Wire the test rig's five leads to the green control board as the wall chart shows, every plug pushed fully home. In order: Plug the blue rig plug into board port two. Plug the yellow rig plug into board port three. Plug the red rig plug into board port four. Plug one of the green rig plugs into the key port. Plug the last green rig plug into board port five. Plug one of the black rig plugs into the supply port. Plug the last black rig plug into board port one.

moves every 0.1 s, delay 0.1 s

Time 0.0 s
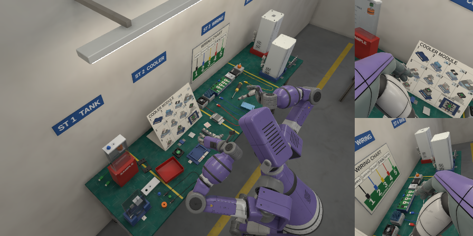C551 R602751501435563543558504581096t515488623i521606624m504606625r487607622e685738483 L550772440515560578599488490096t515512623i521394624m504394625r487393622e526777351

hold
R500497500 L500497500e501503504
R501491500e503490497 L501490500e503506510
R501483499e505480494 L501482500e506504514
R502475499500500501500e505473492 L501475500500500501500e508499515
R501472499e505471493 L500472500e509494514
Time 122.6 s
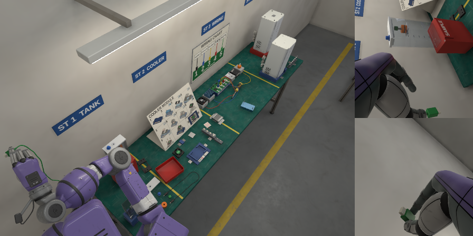C551 R375664348432500574515402514004t515533624i516560626m507545563r490543557e443715369 L391773357431569522468498405021t515478624i515429625m506456574r490460567e375742262

Rt502508498 L482515508500492502500
L490508504
hold
hold
hold
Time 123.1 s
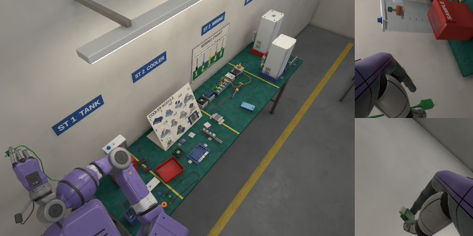C551 R375664348432500573515402514004t516533625i516560626m507545563r490543557e443715369 L386777359428568516475497403021t515478624i515429625m506456574r490460567e376744264

L492508502501500500500
L484516505502500499500
L481519505
L485514504
L492508502
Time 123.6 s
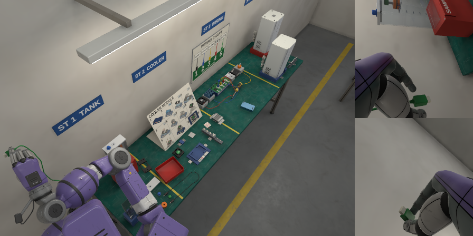C551 R375664348432500573515402514004t516533625i516560626m507545563r490543557e443715369 L379784361429568517475499403022t515478624i515429625m506456574r490460567e375749262

hold
hold
hold
Lt500497500i500503500
Rt499508497 Lt500495500i500505500
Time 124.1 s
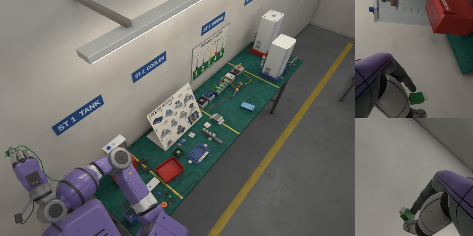C551 R375664348432500573515402514004t516533625i516560626m507545563r490543557e443715369 L379784361429568518475499403021t515478624i515429625m506456574r490460567e375749262

Li500505500
Lt500496500i500505500
Lt500497500i500505500
Lt500497500i500505500
Lt499496500i500505500
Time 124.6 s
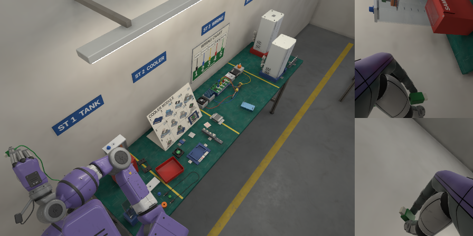C551 R375664348432500573515402514004t515533624i516560626m507545563r490543557e443715369 L379784361429568518475499403011t515472624i515437626m506456574r490460567e375749262

Li500505500
Lt500496500i501506500
Lt500496500i501506500
Lt501497499i501504498r500500499
Lt501491497i501510496m500501498r500500497
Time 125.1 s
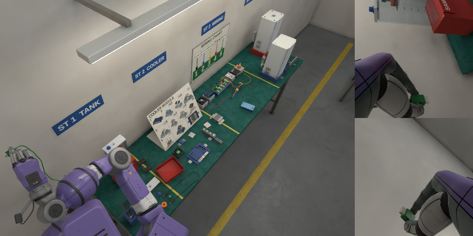C551 R375664348432500573515402514004t515533624i516560626m507545563r490543557e443715369 L379784361429568518475499403006t515469625i516442626m506456574r490460566e375749262

Lt502484495i503515494m500500497
Lt502483494i503515494r500500497
Lt502483495i503516494m500500497r500500497
Lm500500497r500500497
Lm500500497r500500497
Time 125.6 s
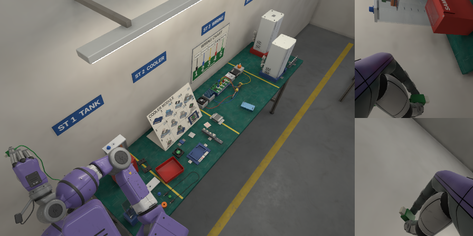C551 R375664348432500573515402514004t515533624i516560626m507545563r490543557e443715369 L379784361429568518475499403004t515468624i517442625m506456570r490460561e375749262

Rt501508498 Lm500500497r500500497
hold
Lm500500497r500499497
hold
Lm500500497
Lm500500497r500499499
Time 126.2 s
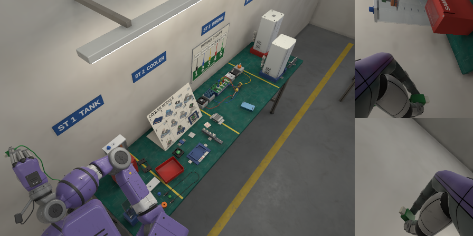C551 R375664348432500573515402514004t515533624i516560626m507545563r490543557e443715369 L379784361429568518475499403004t515468624i518442625m506456566r490459557e375749262

hold
hold
Lt503484495m500499499r500499499
hold
hold
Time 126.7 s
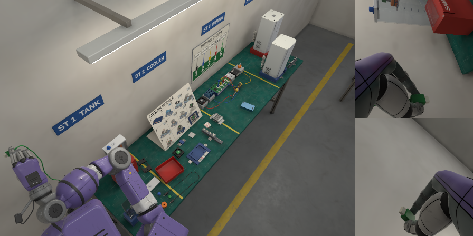C551 R375664348432500573515402514004t516533624i516560626m507545563r490543557e443715369 L379784361429568518475499403004t515468624i518442625m506455563r490457556e375749262

B499499499
B497495498
B494489495
B491483492
B488478490
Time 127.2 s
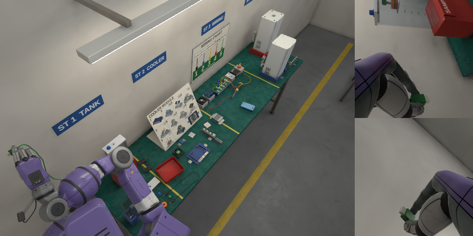C551 R378664350433500574515402514004t516533624i516560626m507545563r490543557e446715370 L382784363429568519474500403004t516468624i518442625m506455562r490457555e376749264

B486473488
B484469486
B482467484
B480464483
B479463482
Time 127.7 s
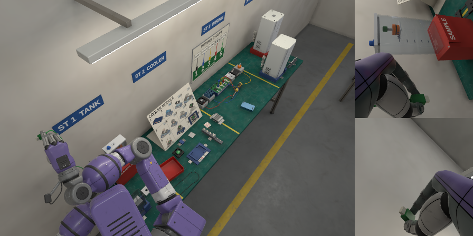C551 R399664367437500578516402513004t516533624i516560626m507545563r490543557e468715383 L403784380430568522469499405004t516468624i518442625m506455562r490457555e393750281

Lt503483495 B479462482
B479463482
B480465484
B481466484
B483469486
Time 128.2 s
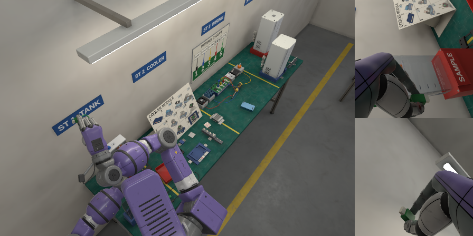C551 R424664384442500581517402512004t516533624i516560626m507545563r490543557e494715396 L429784396431568526463499407004t516467624i517442626m506455562r490457555e412749299

B486473487
B488477489
B491483492
B494489495
B497494497
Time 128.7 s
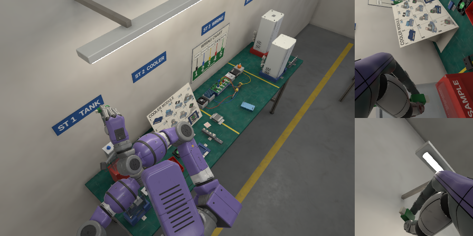C551 R438664393445500583517402511004t516533624i516560626m507545563r490543557e508715402 L444784405432568529460499408004t516467624i517442626m506455562r490457555e423749308

hold
B500499500
Lt504484494 B501497500
B501495499
B501493498
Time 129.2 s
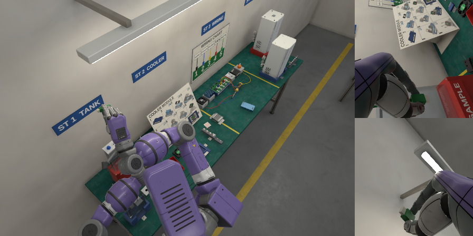C551 R439664394445500584517402511004t516533624i516560626m507545563r490543557e509715404 L444784407433568529460499408004t517467624i517442626m506455562r490457555e424749309

B501492498
B502490498
B502489498
B503488498
B503486497
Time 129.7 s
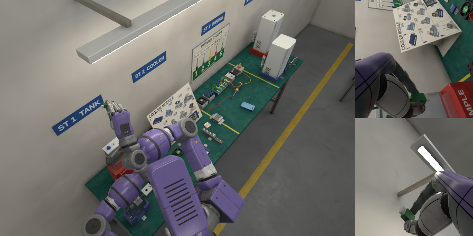C551 R442664400446500584517402511004t516533624i516560626m507545563r490543557e512715409 L447784412433568530459499409004t518467624i517442626m506455562r490457555e426750315

Lt500484495 B503485497
B503483496
B503482496
B504481496
B504479496
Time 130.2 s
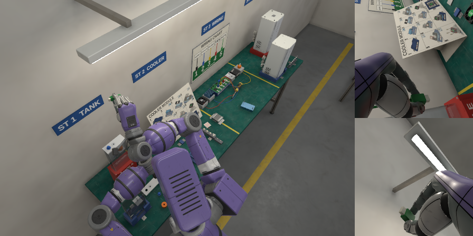C551 R447664409447500585518402511004t516533624i516560626m507545563r490543557e518715417 L453784421433568531458499409004t517468624i517442626m506455562r490457555e430749324

B505477495
B505476495
B505475495
B505474495
B505472494
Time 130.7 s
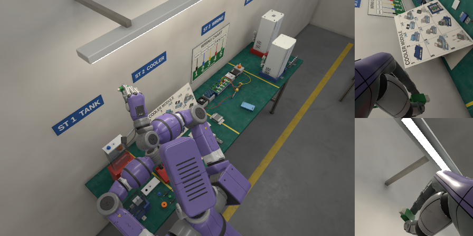C551 R454664422448500586518402510004t516533624i516560626m507545563r490543557e525715429 L460784434434568532456499410004t517468624i517442626m506455562r490457555e436749338

B505472494
B506471493
B506469493
B506468493
B506467493
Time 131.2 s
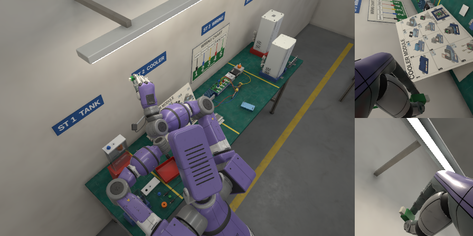C551 R464664438450500587518402510004t516533624i516560626m507545563r490543557e535715443 L470784450435568533454499411004t517468624i517442626m506455562r490457555e444749355

B507466493
B507465493
B507465493
B507463492
B507463492
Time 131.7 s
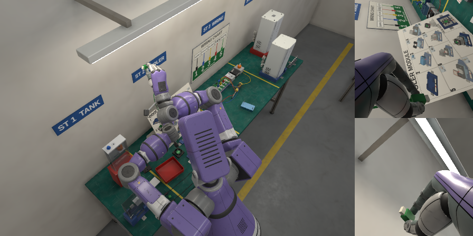C551 R474664455453500588518402510004t516533624i516560626m507545563r490543557e544715456 L481784467435568535452499412004t517468624i517442626m506455562r490457555e451749370

B507462492
B508461492
B508460492
B508459491
B507459491
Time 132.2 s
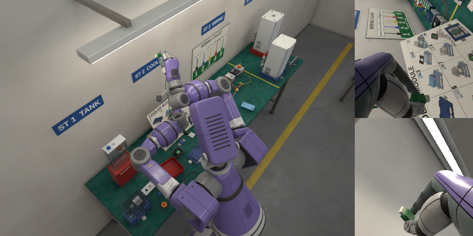C551 R487664475455500589518402509004t516533624i516560626m507545563r490543557e557715474 L494784487436568537449499414004t517468624i517442626m506455562r490457555e462749390

B508459491
B508459491
B508458491
B508457491
B508457491
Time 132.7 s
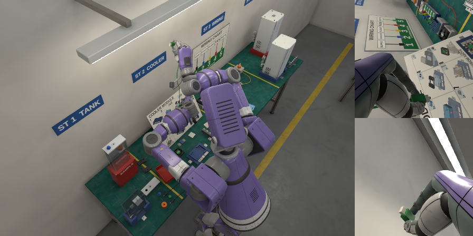C551 R504664499458500591519402508004t516533624i516560626m507545563r490543557e575715497 L512784510438568539446499416004t517468624i517442626m506455562r490457555e477749417

B508457491
B508457491
B509458491
B509456491
B508456491
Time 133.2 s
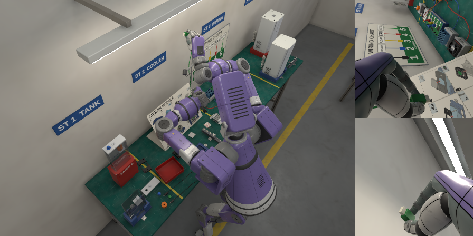C551 R520664520461500592519402508004t516533624i516560626m507545563r490543557e591715516 L528784531439568541444499417004t517468624i517442626m506455562r490457555e490749439

B508456491
B508457491
B509457491
B508458491
B508458491
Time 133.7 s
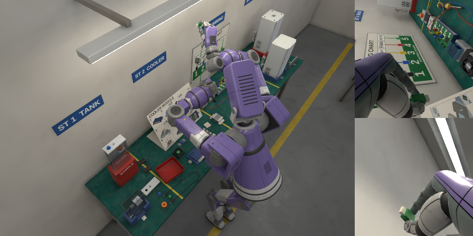C551 R537664541464500593519402507004t516533624i516560626m507545563r490543557e608715534 L545784552440568543441499419004t517468624i517442626m506455562r490457555e505749461

B508457491
B508458491
B508458491
B508459491
B508459491
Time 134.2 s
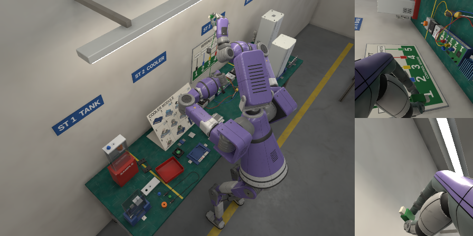C551 R555664560467500595519402507004t516533624i516560626m507545563r490543557e625715552 L563784571442568545438499421004t517468624i517442626m506455562r490457555e519749482

B508459491
B508461492
B508461492
B507462492
B507463492
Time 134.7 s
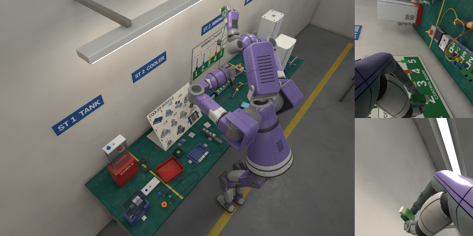C551 R570664577470500595520402506004t516533624i516560626m507545563r490543557e638715565 L578784587443568546436499423004t517468624i517442626m506455562r490457555e531749497

B507464492
B507465493
B507465493
B506466493
B506467493
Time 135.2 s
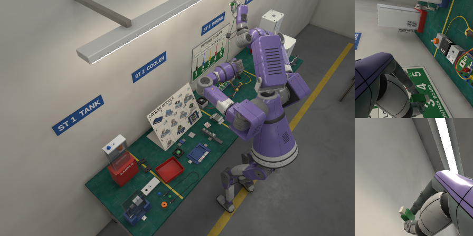C551 R587664594473500596520402505004t516533624i516560626m507545563r490543557e657715581 L596784604445568548434499425004t517468624i517442626m506455562r490457555e547749517

B506468493
B506470494
B506471494
B506472494
B505474494
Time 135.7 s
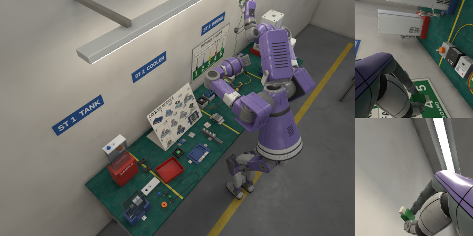C551 R599664606475500597520402505004t516533624i516560626m507545563r490543557e667715591 L608784616446568549432499426004t517468624i517442626m506455562r490457555e557749529

B505474495
B505475495
B504477495
B504478495
B504480496
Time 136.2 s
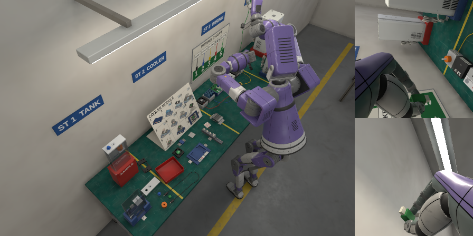C551 R611664617477500597520402505004t516533624i516560626m507545563r490543557e681715602 L621784627447568550431499428004t517468624i517442626m506455562r490457555e568749542

B504481496
B503483496
B503484496
B503486497
B503487497
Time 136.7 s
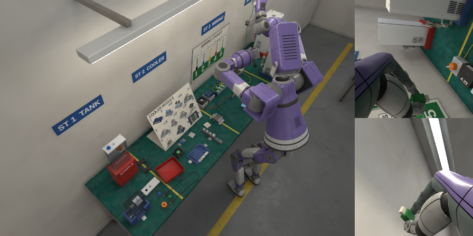C551 R619664624478500598520402504004t516533624i516560626m507545563r490543557e688715608 L629784634447568551430499429004t517468624i517442626m506455562r490457555e575749550

B502488498
B502489498
B502491498
B502493498
B501495499
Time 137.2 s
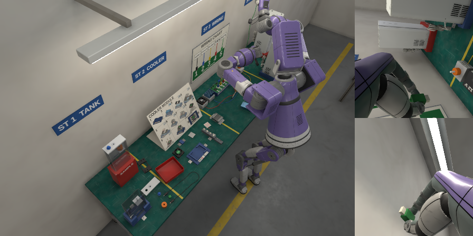C551 R624664628479500598520402504004t516533624i516560626m507545563r490543557e693715611 L633784638448568552429499429004t517468624i517442626m506455562r490457555e579749554

B500496500
hold
hold
hold
hold
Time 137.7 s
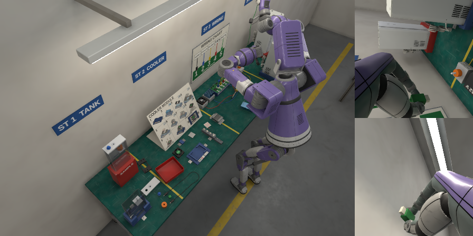C551 R625664629479500598520402504004t516533624i516560626m507545563r490543557e694715612 L634784638448568552429499429004t517468624i517442626m506455562r490457555e580749555

hold
hold
R499513505497499497500 L498504500
R498527511494497493500 L494508501
R497541517491496489500e516517509 L491513502500499499500
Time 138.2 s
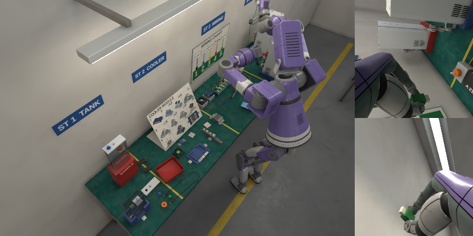C551 R624669631477505597516402508004t516533624i516560626m507545563r490543557e695718613 L633786638448568552429499429004t517468624i517442626m506455562r490457555e580751555

R497548519490495487500e519519509 L490515503501498499500
R498552518489495486500e521521509 L489518502501498499500
R499553517489495486500t501507499i502491497e520522508 L487520502501499499500
R500555516489495486500t501509498i502489496e522521507 L485522503501499499500
R501553515489495486500t501508498i502490497 L486521503501498498500
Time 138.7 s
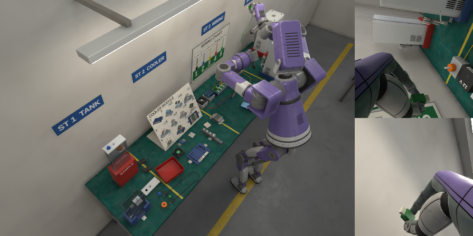C551 R623696639473528592491404526005t516532625i516559625m507545563r490543557e706728618 L627795640448568551431502427004t517468624i517442626m506455562r490457555e576757552

R503555514488495486500i501492498r500500499 L486522502
R504554512488495486500t501509497i501491497e522518502 L486521503501498499500
R505554510489495487500t501508498i501492497e523515500 L485521503501498499500
R506556509489495487500i501491497 L485522503501498499500
R507555507489495487500t500510498i501490497 L486522502501499499500
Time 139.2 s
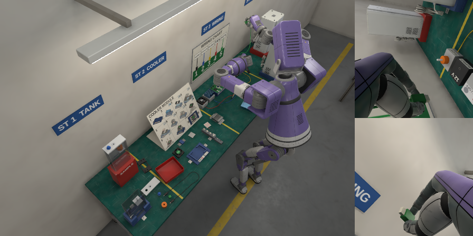C551 R625726645475552582465416542005t516532625i516559625m507545563r490543556e717738618 L620806641448569550434505425004t517468624i517442626m506455562r490457555e574764549

R508555506489495487500t500509498i501492498 L486522502501498499500
R509554505490495487500i501491497e519512496 L486521503501498498500
R510555504490495487500t501508498 L486522503
R511553502490495488500t501509498 L486521503501499499500
R512556501489495487500t501508497i501492497 L486523502501498499500
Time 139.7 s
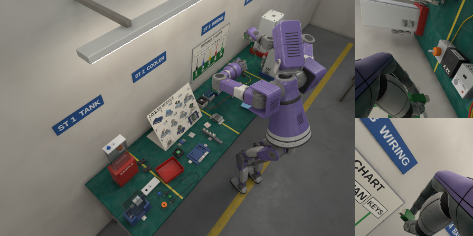C551 R630756647483571569444436552005t516532625i516559625m507545563r490543556e727746617 L612818643448569550436507423004t517468624i517442626m506455562r490457555e573772545

R513554501490496488500t501509497i502491497 L486520503e499509495
R514555500490496488500i501492497 L487520502500499499500e499508496
R514554498490495488500t501508498r500500501e513508495 L491518502500499499500e501509497
R515555497490495488500e512508495 L494518500500499499500e502511497
R515553496491496489500t501509498i502491498e510509495 L496514500501499499500e502509497
